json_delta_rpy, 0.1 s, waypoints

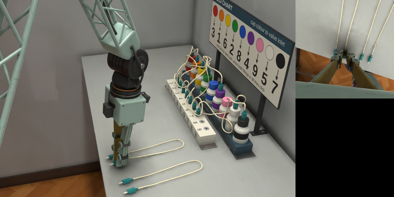R 398 -378 885, -3 12 -99, -97 -23 0, 14. Base. Camera -421 -277 1630, 82 -20 -54, -24 -97 -1

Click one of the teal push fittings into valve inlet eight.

{"arm": {"position": {"x": 3.7, "y": -13.6, "z": 32.0}, "rotation": {"roll": -10.1, "pitch": -0.1, "yaw": -1.4}, "grip": 0.04}, "base": {"forward": 0.6, "left": -0.1, "turn_left": 0.0}}
